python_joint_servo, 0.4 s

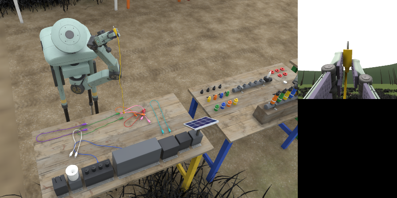R joints -60 118 22 86 -22 -63 -35, 632 183 1683, 72 32 61, 41 -91 -1, 14. Torso joints 598. Base. Camera 1785 -180 2399, -62 33 -71, 40 91 7
arm.servo_j([-1.050, 2.053, 0.381, 1.503, -0.392, -1.096, -0.613])
arm.gripper.move(0.014)
torso.move(0.598)
base.move(0.000, 0.000, 0.000)

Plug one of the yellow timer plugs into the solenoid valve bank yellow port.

arm.servo_j([-1.183, 2.002, 0.325, 1.599, -0.395, -1.245, -0.552])
arm.gripper.move(0.000)
